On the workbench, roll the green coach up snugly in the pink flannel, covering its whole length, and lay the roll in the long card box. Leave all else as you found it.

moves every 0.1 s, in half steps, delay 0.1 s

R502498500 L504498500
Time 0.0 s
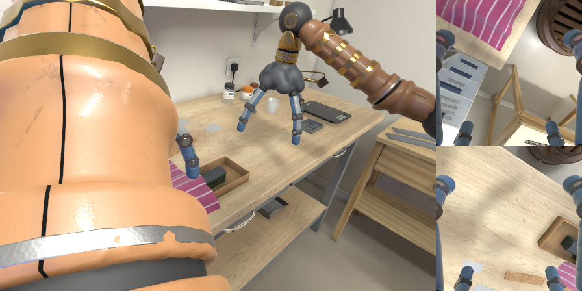C531 R552579426500600500411500454195t500390679i609500679m500609679r391500679e635544374 L474558316500600500589500546195t500610679i610500679m500390679r390500679e513525227

B500503506
B501509519
L500500496 B501517536
R498498494 B501524551
B501528559
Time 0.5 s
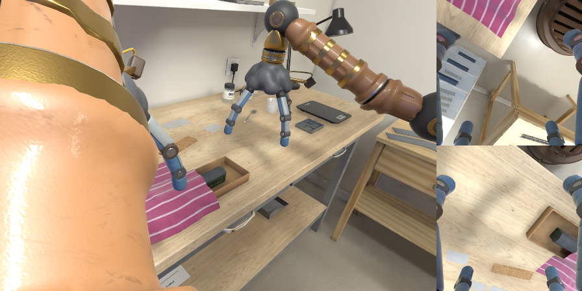C531 R537579419500600499415499447195t500390679i609500679m500609679r391500679e627543374 L469558303500600499585500553195t500610679i610500679m500390679r390500679e514525219

B501528560
B501525554
B500519542
B500511526
hold
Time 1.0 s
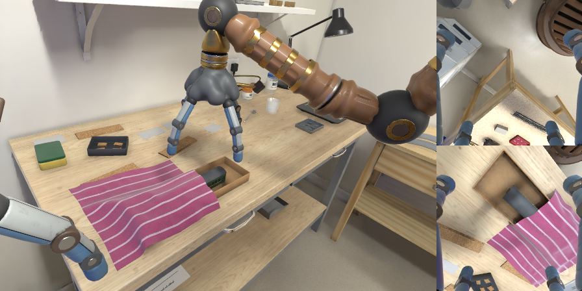C531 R502579393501600500427501432195t500390679i609500679m500609679r391500679e599544367 L457559265501600500573499568195t500610679i610500679m500390679r390500679e520525192

R506500506
hold
hold
hold
hold
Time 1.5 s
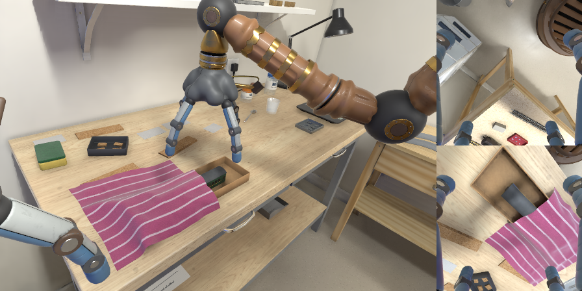C531 R502580393500600500427500431195t500390679i609500679m500609679r391500679e597543367 L458558266500600500573500569195t500610679i610500679m500390679r390500679e521525191

hold
hold
hold
R496500504500496500500t500504500i496500500m500496500r504500500 Lt500495500i495500500m500505500r505500500
R488502506500490500500t500510500i490500500m500490500r510500500 Lt500490500i490500500m500510500r510500500
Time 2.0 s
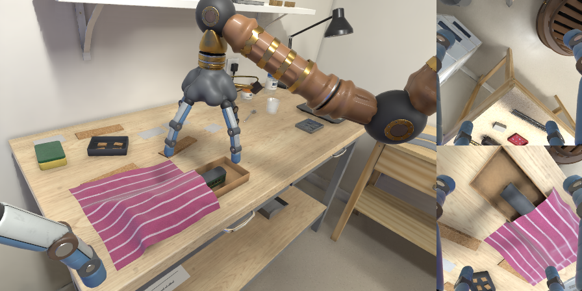C531 R502579393500600500428500431195t500391679i609500679m500609679r391500679e597543366 L458558265500600500573500569195t500609679i610500679m500390679r390500679e521525190

R474504511500482500500t500511500i489500500m500489500r511500500 Lt500489500i488500500m500512500r512500500
R463506517500476500500t500509500i489500500m500489500r511500500 Lt500491500i489500500m500511500r511500500
R457508524500472502500t500506500i489500500m500489500r511500500 L502498498t500494500i489500500m500511500r511500500
R455508526500470502500t500505500i489500500m500489500r511500500 Lt500495500i489500500m500511500r511500500
R455508526500468502500t500506500i489500500m500489500r511500500 Lt500494500i489500500m500511500r511500500
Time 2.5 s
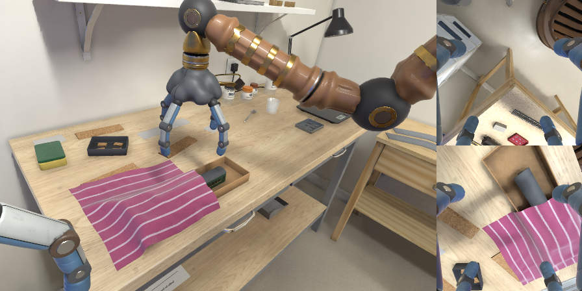C531 R492582397501600500444500417166t500406679i591500679m500591679r409500679e590539372 L458558265500600500573500569166t500594679i591500679m500409679r409500679e521525190

R453510526500468502500t500507500i489500500m500489500r511500500 Lt500493500i489500500m500511500r511500500
R453510524500468502500t500508500i489500500m500489500r511500500 Lt500492500i489500500m500511500r511500500
R453508524500468502500t500508500i489500500m500489500r511500500 Lt500492500i489500500m500511500r511500500
R457508522500470504500t500509500i489500500m500489500r511500500 Lt500491500i488500500m500512500r512500500
R461506521500474504500t500509500i489500500m500489500r511500500 Lt500491500i488500500m500512500r512500500
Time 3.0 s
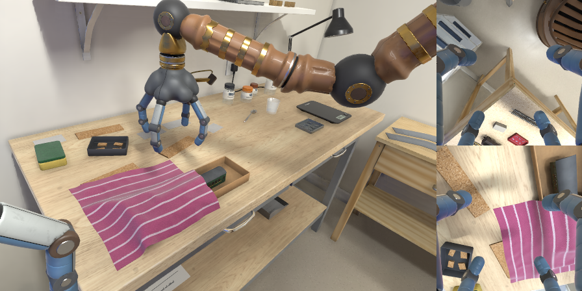C531 R478585404501600500472500404137t500418679i574500679m500574679r426500679e579531380 L458558265500600500573500569136t500582679i574500679m500426679r426500679e521525190

R473504515500480502500t500509500i488500500m500488500r512500500 Lt500491500i488500500m500512500r512500500
R484500509500488502500t500509500i488500500m500488500r512500500 Lt500491500i488500500m500512500r512500500
R496500502t500510500i488500500m500488500r512500500 Lt500490500i488500500m500512500r512500500
Rt500512500i487500500m500487500r513500500 Lt500488500i488500500m500512500r512500500
Rt500512500i487500500m500487500r513500500 Lt500488500i487500500m500513500r513500500
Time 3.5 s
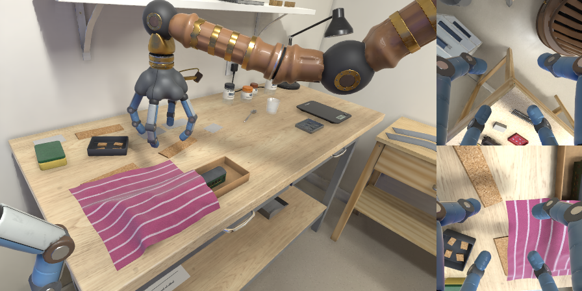C531 R472586407501600499485499401103t500433679i556500679m500556679r444500679e573525383 L458558265500600500573500569102t500567679i555500679m500445679r445500679e521525190

Rt500512500i487500500m500487500r513500500 Lt500488500i487500500m500513500r513500500
R502498500t500513500i487500500m500487500r513500500 Lt500487500i487500500m500513500r513500500
Rt500513499i492500499m500492499r508500499 Lt500487500i494500500m500506500r506500500
Rt500513499i493500499m500493499r507500499 L504498500t500487500i494500500m500506500r506500500
R504496498t500513500 L506498500t500487500i496500500m500504500r504500500
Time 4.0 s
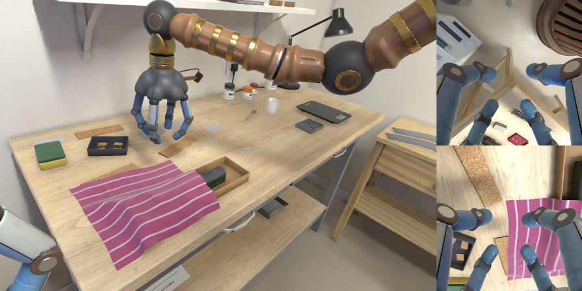C531 R472586407500600500485500401065t500454679i539500679m500539679r461500679e573526383 L458558265500600500573500569065t500546679i539500679m500461679r461500679e521525190

Rt500503499i493500498m500493498r507500498 Lt500493497i486500495m500514495r514500495
R504498500t500511495i478500491m500478491r522500491 Lt500498499i498500499m500502499r502500499
Rt500501500i500500501m500500501r500500501 Lt500499501
Rt500511497i490500496m500490496r510500496 Lt500498501i505500502m500495502r495500502
Rt500498502i511500504m500511504r489500504
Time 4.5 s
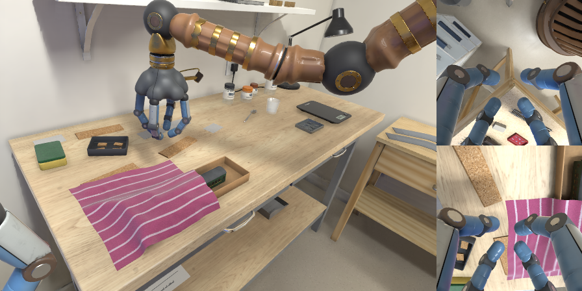C531 R472586407500600500485500401041t500466677i527500676m500527676r473500676e573526383 L458558265500600500573500569050t500536679i533500678m500467678r467500678e521525190

Rt500498502 L506500502t500499500
L508504504502502498500
L510508506504506498500e504506508
L510514510504508496500e508512514
L514518514504508496500e509516518
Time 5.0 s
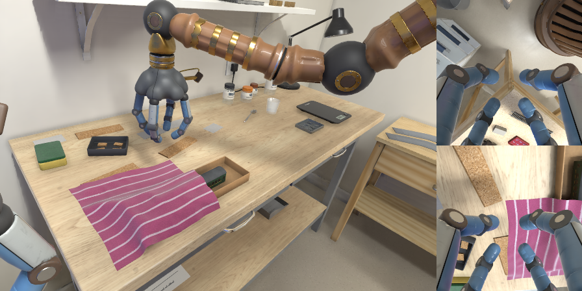C531 R472586407500600500485500401049t500465679i534500678m500534678r466500678e573526383 L459560266502600502575497566050t500535679i535500679m500465679r465500679e522526191

L517522517506510496500e513520520
L519526521508514494500e517522523
L521528525508516494500e519522527
L523530529510518494500e521526531
L523532535512520494500e523530537
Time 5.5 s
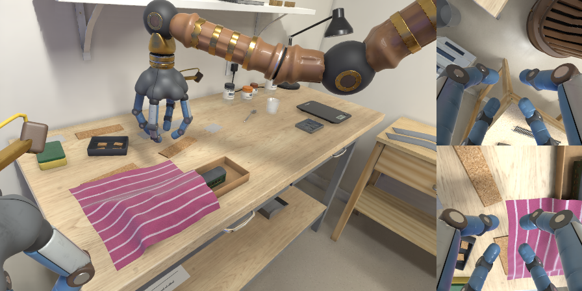C531 R472586407500600500485500401050t500465679i535500678m500535678r465500678e573526383 L464568272508599508582489556050t500535679i535500679m500465679r465500679e527531196

L523534541514522494500e523530541
L526536547516522493500e524530545
L526534553518524495500e526532551
L524532559520526497500e524532555
L522530565520528497500e522530561
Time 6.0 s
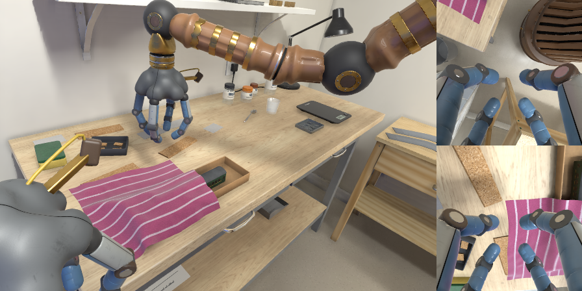C531 R472586407500600500485500401050t500465679i535500678m500535678r465500678e573526383 L470578286517597520591477534050t500535679i535500679m500465679r465500679e535539207

L522528571522530499500e520530567
L519524577524530501500e518530569
L515518582524530505500e515528574
L511514588526532507500e513524578
L507510592526534509500e507522580
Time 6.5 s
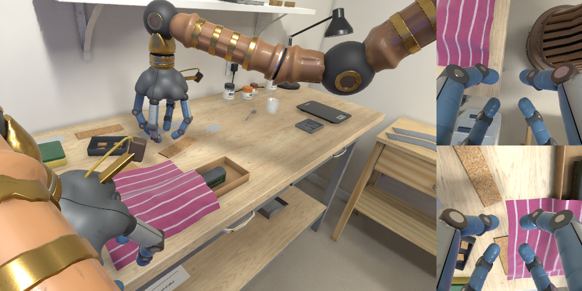C531 R472586407500600500485500401050t500465679i535500678m500535678r465500678e573526383 L475585308524591534597474500050t500535679i535500679m500465679r465500679e541547224

L503504594526534511500e503520582
L497498596526532513500e499516584
L493492598527532517500e495512584
L489488598527534519500e489510584
L485486597525534521500e483506585
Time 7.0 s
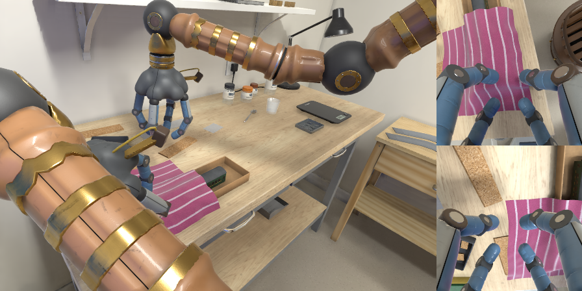C531 R472586407500600500485500401050t500465679i535500678m500535678r465500678e573526383 L474585335528583548593491463050t500535679i535500679m500465679r465500679e542551246

L483486595521534521500
L481486589517534523500
L483486585511536524500
L481488577507536526500e463490573
L478492571503536526500e456488564
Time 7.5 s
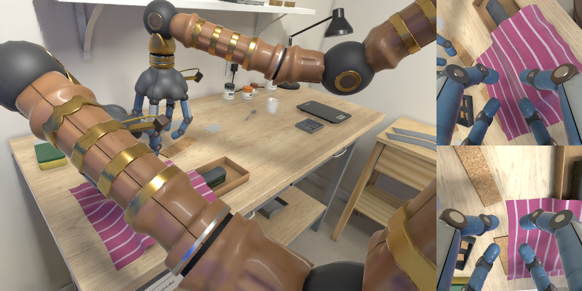C531 R472586407500600500485500401050t500465679i535500678m500535678r465500678e573526383 L469581361529580552573516434050t500535679i535500679m500465679r465500679e535552269

L472494563497536526500e450484564
L472492551493534524500e450480560
L471492539491532524500e452480550
L465492531491532524500e449478544
L463490523489530522500e449478540
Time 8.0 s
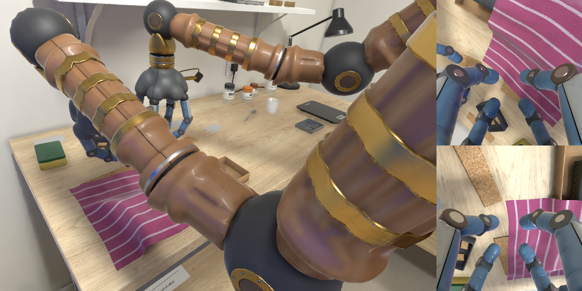C531 R472586407500600500485500401050t500465679i535500678m500535678r465500678e573526383 L460581375526588539542526413050t500535679i535500679m500465679r465500679e523547284

L459488515489528522500e449476536
L456488510487528520500e449476530
L454486504487526520500e449474526
L454486500487522518500e453476522
L456486496485520517500e455476518
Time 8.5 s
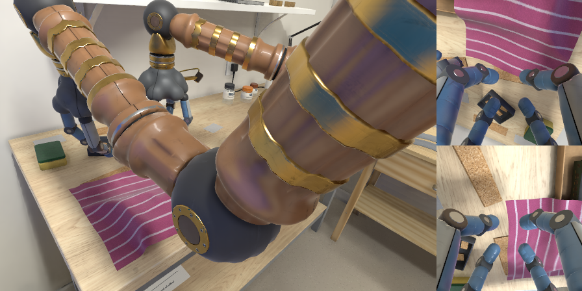C531 R472586407500600500485500401050t500465679i535500678m500535678r465500678e574526383 L447578377516596522512521403050t500535679i535500679m500465679r465500679e510541293

L458486491485520517500e456478514
L460486487486518514500e462478511
L464488487488514512500e466480509
L468488487488512510500e468482507
L472490487488512510500e472484507
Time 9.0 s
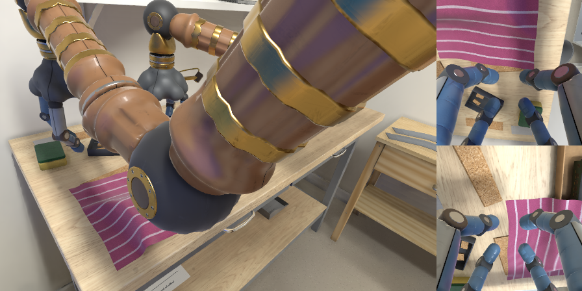C531 R472586407500600500485500401050t500465679i535500678m500535678r465500678e574526383 L434576374506600508493508401050t500535679i535500679m500465679r465500679e500536295

L476490491490510508500e476484507
L482492491492506506500e480486505
L490494492496504504500
L496496496498504502500
L500496498
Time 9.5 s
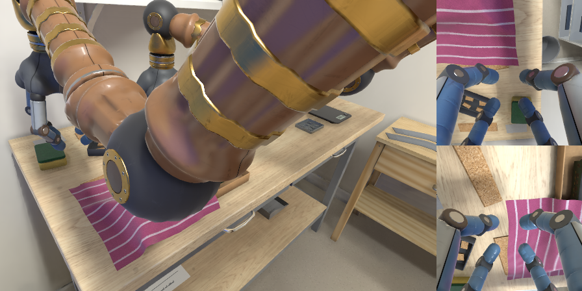C531 R472586407500600500485500401050t500465679i535500678m500535678r465500678e574526383 L428574371501600501485501401050t500535679i535500679m500465679r465500679e495533296

hold
hold
R504504500500498500500t500501500 L504508500500498500500t500499500i499500500m500501500r501500500
R504512498i498500500m500498500r502500500 L506520502500496502500t500497499i497500499m500503499r503500499
R504524496500496502500t500505498i494500498m500494498r506500498 L508538506500492502500t500495498i493500497m500507497r507500497
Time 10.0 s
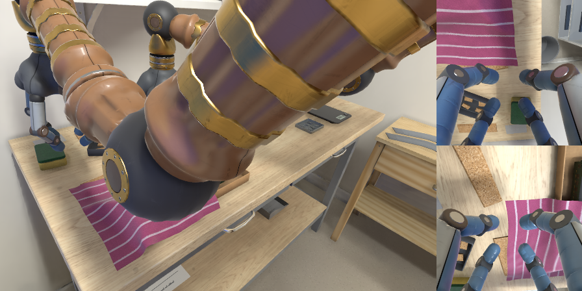C531 R472587407500600500486500401049t500466679i535500678m500535678r465500678e574526383 L428575371500600500486500401049t500534679i534500679m500466679r466500679e495533296

R504534496502494502500t500501500i499500500m500499500r501500500 L510554508500490500500t500499500i499500500m500501500r501500500
R504540496502494500500t500503499i497500499m500497499r503500499 L512564510500490500500t500502501i502500501m500498501r498500501
R504542494500494500500t500498501i502500501m500502501r498500501 L512568510500490502500i503500502m500497502r497500502
R504544494500492502500i502500501m500502501r498500501 L512568510500488502500
R504544496500492502500 L512568508500488502500
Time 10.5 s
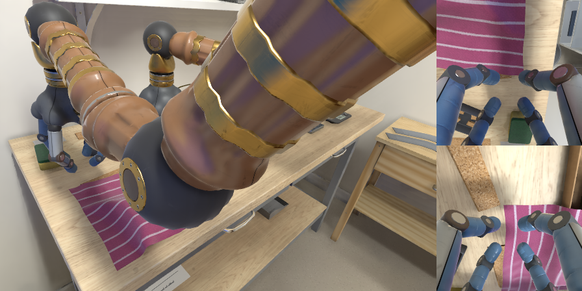C531 R472598406500600500491500400044t500468678i532500678m500532678r468500678e574527382 L430592374500600499495499400047t500533679i533500679m500467679r467500679e498535296

R504540496 L510560506500490502500
R504536496500496500500 L508552506502494502500
R504532498 L506538504502496502500
R504524500 L504528500
R504516500 L504516500
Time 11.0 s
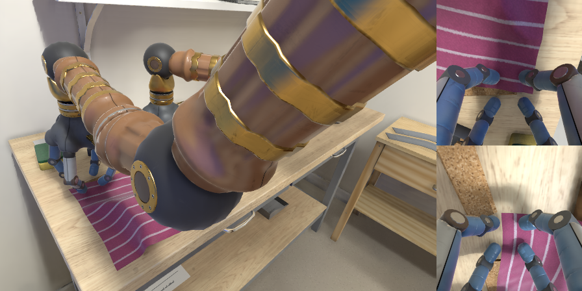C531 R472609405501600500495500400047t500467679i533500678m500533678r467500678e573527381 L431607375500600499503499400047t500533679i533500679m500467679r467500679e500536296

R504508500 L504508500
R504508498 L504508498500500500500
hold
R504508500i501500501m500501501
Li502499501
Rt500502501i499500501m500499501r502500501 L502506498t500497500i499499501m501501501r503500500
